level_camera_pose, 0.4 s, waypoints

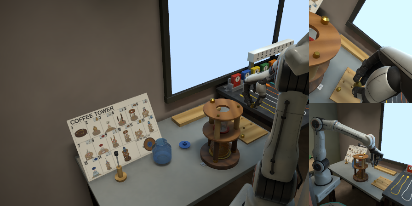R 422 696 1090, 1 100 0, -53 0 85, 11, tips 21 48 176, 33 80 177, 9 82 178, -15 60 80, -31 59 73. Base. Camera 935, -4 52 85, 100 7 0
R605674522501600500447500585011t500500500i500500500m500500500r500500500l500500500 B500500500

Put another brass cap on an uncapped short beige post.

R599651516500600499435500576000t501511497i499496498m500494497r500501500l501499500
